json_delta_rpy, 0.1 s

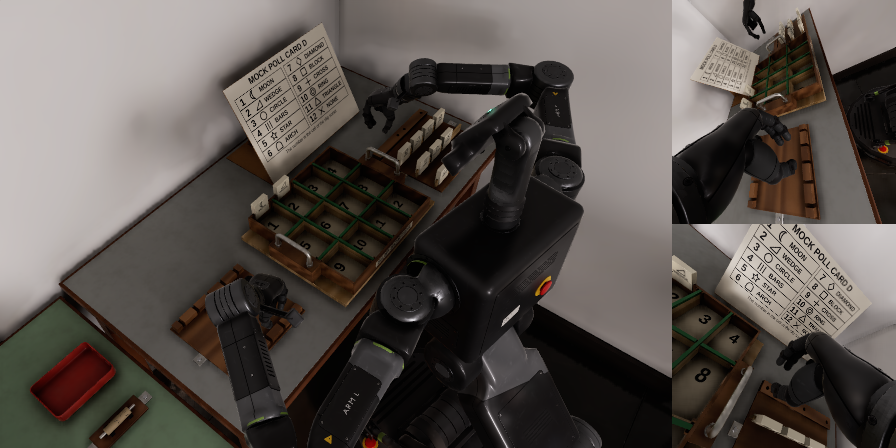R 542 -231 157, 0 0 -100, 98 21 0, 28, tips 15 25 125, 24 68 126, 6 68 125, -10 41 66, -21 39 59. L 255 347 164, 0 0 -100, -54 84 0, 30, tips 15 -25 124, 24 -70 125, 7 -69 125, -10 -41 66, -22 -39 60. Base. Camera -261 634 1150, 48 -42 -77, -66 -75 1

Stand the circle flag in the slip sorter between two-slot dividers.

{"right": {"position": {"x": -5.0, "y": -22.9, "z": -1.1}}}
